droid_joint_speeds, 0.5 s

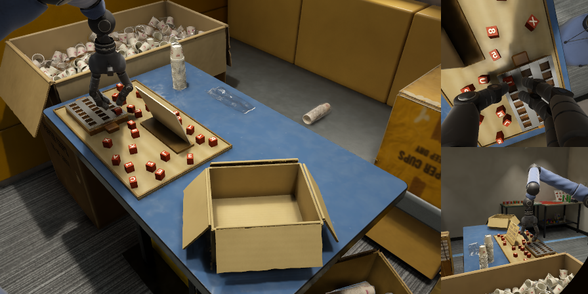R joints -18 119 7 115 -66 23 10, 572 -590 837, -4 5 -100, -44 90 6, 20, tips 0 -22 176, 15 22 178, -15 18 177. Torso joints 485. Base. Camera -432 -1117 1492, 77 13 -62, 16 -99 0

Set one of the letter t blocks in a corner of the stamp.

[0.02, -0.04, -0.01, 0.05, 0.02, -0.04, 0.04, 0.85, 0.000, 0.000, 0.000, 0.000, 0.000, 0.000, 0.000, 0.003, 0.000, 0.000, 0.000, 0.000, 0.000]
